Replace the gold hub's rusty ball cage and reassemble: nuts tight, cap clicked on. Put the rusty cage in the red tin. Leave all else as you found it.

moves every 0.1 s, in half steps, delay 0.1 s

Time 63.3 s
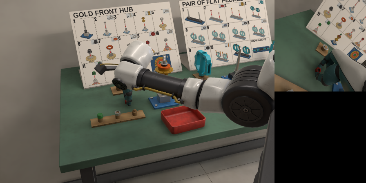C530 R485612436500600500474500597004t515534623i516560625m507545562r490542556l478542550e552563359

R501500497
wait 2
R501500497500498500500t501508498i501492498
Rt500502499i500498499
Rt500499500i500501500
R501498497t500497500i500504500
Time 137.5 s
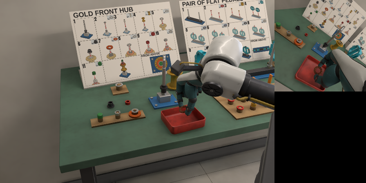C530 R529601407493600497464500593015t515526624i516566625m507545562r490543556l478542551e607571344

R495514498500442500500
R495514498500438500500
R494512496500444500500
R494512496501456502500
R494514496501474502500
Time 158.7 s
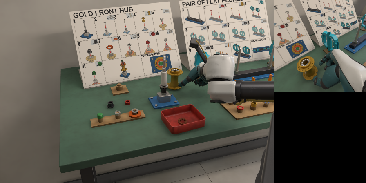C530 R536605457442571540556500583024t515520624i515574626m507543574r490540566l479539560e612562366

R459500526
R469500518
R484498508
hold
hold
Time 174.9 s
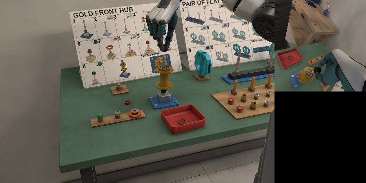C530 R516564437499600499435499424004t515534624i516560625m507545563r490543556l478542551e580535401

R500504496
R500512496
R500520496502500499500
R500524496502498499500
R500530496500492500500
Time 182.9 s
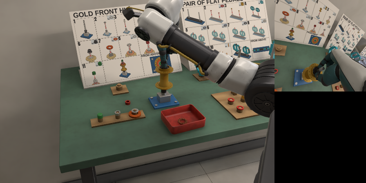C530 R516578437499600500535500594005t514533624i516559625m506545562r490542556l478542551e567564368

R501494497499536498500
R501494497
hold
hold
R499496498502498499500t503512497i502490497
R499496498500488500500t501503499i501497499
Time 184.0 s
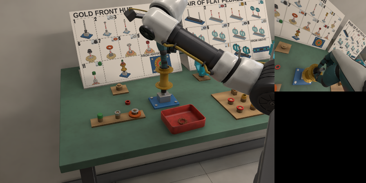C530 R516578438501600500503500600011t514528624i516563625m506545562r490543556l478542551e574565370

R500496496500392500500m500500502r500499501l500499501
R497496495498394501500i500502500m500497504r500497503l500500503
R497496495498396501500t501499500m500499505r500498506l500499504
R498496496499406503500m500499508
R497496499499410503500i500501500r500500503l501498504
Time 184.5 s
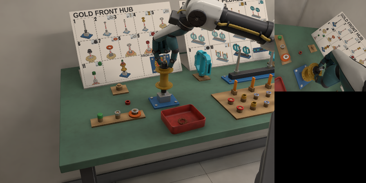C530 R516578437501600501417501556014t514526624i515567625m506543566r490540559l478541554e606547388

R497496499498416501500m500500505r500500502
R498496501498418501500r500500502l501499503
R498496501498416501500m500500503r500500502
R497496499498414501500r500500502l500500502
R498496496500408500500r500500502
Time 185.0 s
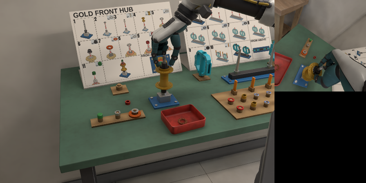C530 R516578438501600501401501488015t515526624i515568625m507543573r490540563l479539558e602538397

R498496496500404500500
R498498496500420500500
R499498494499442498500m499501500
R502496495501470497500
hold
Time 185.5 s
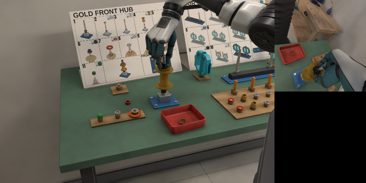C530 R516578438499600500438499421015t515526624i515568625m507543574r490540566l478539560e575540397

hold
hold
Rt500506500i500494500
Rt500501500i500499500
Rt501507499i501493499m501500499r500500499l501500499
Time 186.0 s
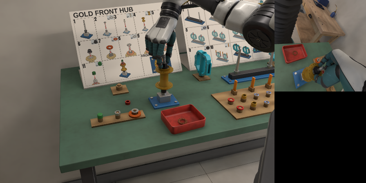C530 R516578437500600500445500417015t515526624i515568625m506544574r490540566l478539560e573539397

Rt501513496i501487496m501500497r500500497l501500497
Rt502516495i502484495
R503496496500502500500t501510498i502489497m500500497r500500497l501500497
R501496497500510500500t501507499i502492498m500500497r500500497l501500497
R501496497500522500500m500500497
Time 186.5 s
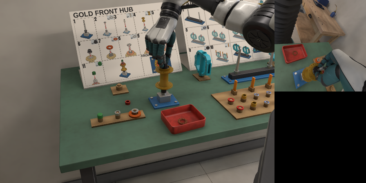C530 R516578437500600500445500417004t515534623i516561624m507544571r490540563l479539557e574539397

R504496498501548502500t501509497i501490497m500500497r500500497l500500498
R504496498501572502500t501511497i501489497m500500497r500501497l500500498
R504498498500584500500t501512497i501487496m500500497l500500498
R504498498500590500500t501513496i501485495m500500497r500501498l500501498
R501498497500590500500i502484495m500500497
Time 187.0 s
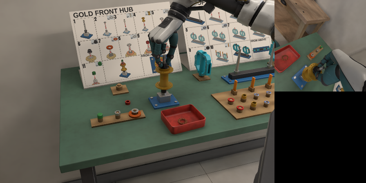C530 R516578438500600500412500453004t515534623i516562625m507544566r490540558l479539553e593540397

R501498497501586502500m500501498r499501499
R499498498501584502500l500501499
R499498498501584502500
R499498498500586500500r500502499l500501499
R501498497502590499500
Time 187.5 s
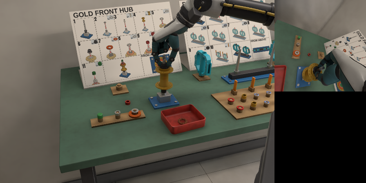C530 R516578437500600500405500531004t515534624i516561625m507545563r490541557l478541551e609540393

R499498498502596499500
R499498498502604499500
R499498498500610500500
R499498498499612498500
R499498498500612496500
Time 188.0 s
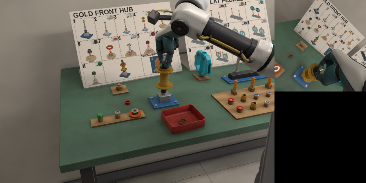C530 R516578437499600500458500591004t516534624i516561625m507545563r490543556l478541551e588562375

R499498498500608496500
R499498498501588497500t501515495i501487495
R499498498501564497500
R501496497499534498500
R502496499
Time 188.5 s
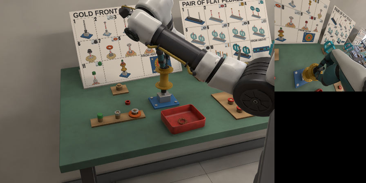C530 R516578437500600500551500586005t515533624i516560625m507545563r490543556l478541551e559562367

hold
hold
R501498497502498499500t502511497i502491497
R501498497502488499500t500503499i500497499
R502498499500450500500t500499500i500501500
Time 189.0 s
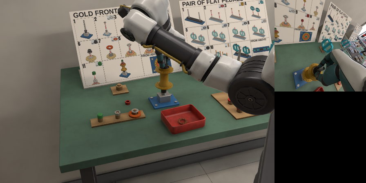C530 R516578437500600500554500584005t515533624i516560625m507545563r490543556l478541551e558562367

R501498502498412501500t500496500i500503500
R502496499500392500500t500496500i500504500
R504496498501386502500
R501496497501384502500t499499500
R498494496501386502500
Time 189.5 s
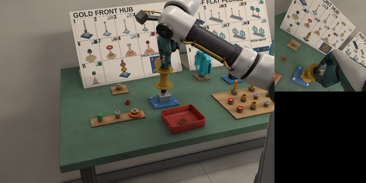C530 R517578438501600500472500596012t515528624i516565625m507545563r490543556l478541551e581564372

R497494495498390501500t500499500i500502500m500499505r500500503l500499501
R496496493498396501500t500499500m500498507r500499504l501498505
R495496496499404503500t500498500m500498508r500498507
R496494497499412503500i499501500m499500505r500499504
R497494499498416501500m499501504r500500503l500500502
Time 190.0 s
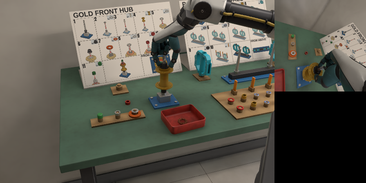C530 R517578437501600501408501540013t515527624i516567625m507543569r490542560l479539555e609543391

R497496499498416501500m499500503r500500502l500500502
R497496499498416501500m500500503
R497496499498412501500m500501502l500500502
R498498496500406500500m500501502r500499501
R497498495500406500500
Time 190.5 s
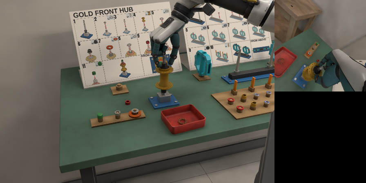C530 R516578438500600500411500455015t514526624i515568625m506543574r490541564l478539558e596540397

R497496495500424500500m500501501r500499501
R499496494500444500500
R503496496502472499500l501500501
hold
hold
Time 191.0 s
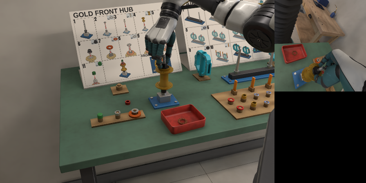C530 R516578437499600500445499416015t514526624i515568625m506544575r490540565l479539559e574539397

Rm500499499
Rt501507501i501493501m500499500r500500501
Rt501502500i501499500
Rt501508498i501492498m500500498r500500499l500500499
R503496496t502515495i502486495m500500497r500500497l500500497
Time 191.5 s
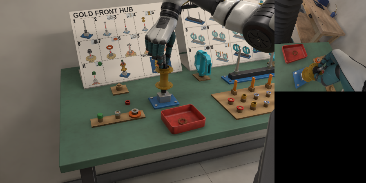C530 R516578437500600500445500417009t515529624i516564625m506543574r490540566l479539560e573539397

Rt501518495i502483495m500500497
Rt501513497i502487496m500500497r500500497l501500497
R503496496500504500500t501509498i501490497m500500497r500500497l501501498
R501496497500512500500t501505499i501493498m500500497l501501498
R501496497500528500500t501504499i500494499m500500497r500500497l500500498
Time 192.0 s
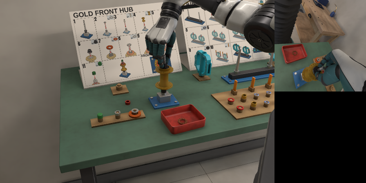C530 R516578437500600500444500417004t515534623i516561625m506544570r490540562l479540556e574540397

R504496498500554500500t501505499m500500497l500500498
R504498498500576500500t501507498i501492498m500500497r500501497l500500498
R504498498500584500500t501509498i502490497m500500497l500501498
R504498498500588500500t501510497i502487496m500500497
R501498497501588502500t501511496i502486495m500501498r499501498l500501499
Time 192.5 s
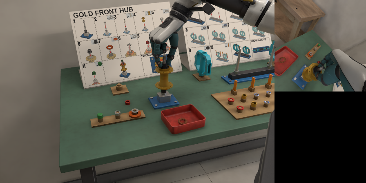C530 R516578438501600500407501464004t515534624i516562625m507544565r490541558l479541552e594540397

R501498497501586502500t501512496i502484494m500501498l500501499
R501498497501584502500r500501499
R501498497500584500500r500502499
R499498498500586500500
R499498498502590499500
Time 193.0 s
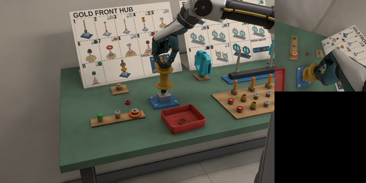C530 R516578437500600499409500542004t515534623i515561625m507545563r490542556l478542551e609540393

R499498498502598499500
R499498498502606499500
R499498498501610497500
R499498498501614497500t501514495
R499498498501614497500
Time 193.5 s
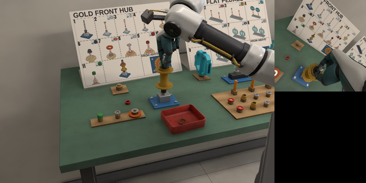C530 R516578437499600499481500598004t515533624i516560624m507545562r490543556l478542551e586563374

R499498498501606497500
R499498498501584497500
R501496497499558498500
R501496497499528498500t503516495i502488496
Rt503514496i502489497
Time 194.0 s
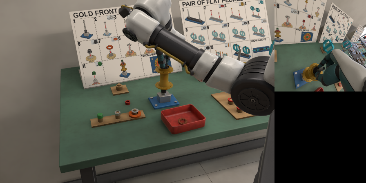C530 R516578437499600500552500585005t514533624i516560624m507545562r490543556l478542551e559562367

Rt503515495i502488496
Ri502487495
Rt501509497i501492497
R499498498500498500500t500502500i500499500
R499498498500480500500t500498500i500502500
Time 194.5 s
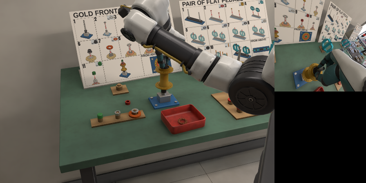C530 R516578437500600500555500584005t515532624i516560624m507545562r490543556l478542551e558562367

R502498499500438500500t500496500i500504500
R502498499500402500500t500496500i500504500
R504496498500388500500
R501496497500386500500
R498494496501386502500
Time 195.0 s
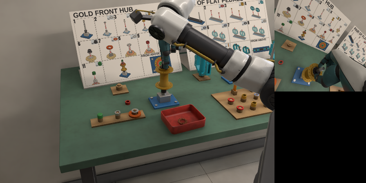C530 R517578438501600500486500599012t514528624i516565625m507545562r490543556l478542551e576565370

R497496495501388502500t501499500i500501500m500499505r500498504l501498502
R497496495498392501500i500502500m500499506r500499504l501497503
R497496495498398501500t500498500m500501507r500498507l501498506
R498494496499406503500m500501504l500499505
R497496499497412504500m500501503r500499505
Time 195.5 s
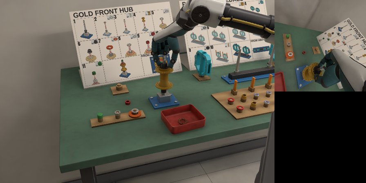C530 R517578437501600501410501543014t515526624i516567625m507544569r490541562l479539556e607546389

R497496499498416501500i499500500m500500503r500500502l500500502
R497496499498418501500m499500503r500500502
R497496499498416501500m499500503
R497498499500410500500m499499504
R498498496500404500500m500499504
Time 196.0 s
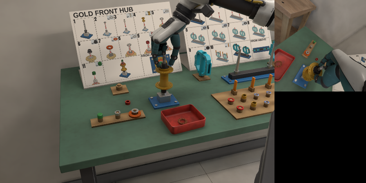C530 R516578438500600500406500466015t515526624i515568625m506544572r490540565l479539559e600539397

R497496495500410500500
R497496495500428500500
R502496495500454500500
R503496496502480499500
Rm500500499
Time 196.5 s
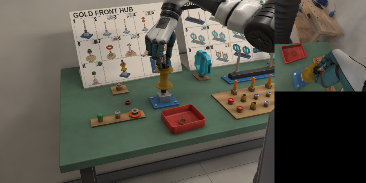C530 R516578437499600499444499417015t515526624i515568625m506543576r490540566l479539559e575540397

hold
Rm500500498
Rt500509500i501491500m500500499l500500501
Rt501504500i501497500m500500499
Rt501510498i501491498m500500497r500500498l500501498
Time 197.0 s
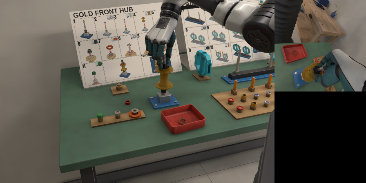C530 R516578437500600500445500416009t515530624i515564625m506543574r490540566l479539559e573539397

R503496496t501504499i501495498r500500497
Rm500500497
R503496496500502500500t500504499i500495499m500500497r500500497l501501498
R503496496500506500500t500506499i500494499m500500497r500500497l501501498
R503496496500514500500t501506498m500500497l500501498
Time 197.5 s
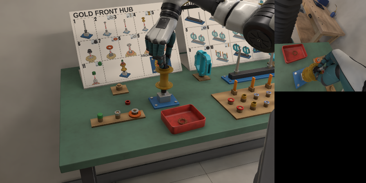C530 R516578437500600500444500417005t515533623i516562625m506544570r490540562l479540556e574540397

R503496496500536500500t501505499m500500497r500500497l500500498
R502496499500562500500t502506498i501493498m500500497l500500498
R504498498500580500500t502508498i502492498m500500497r500501497l500501498
R504498498500588500500t502509498i502490497m500500497l500501498
R504498498500590500500t501511497i501488496m500501498l500501498
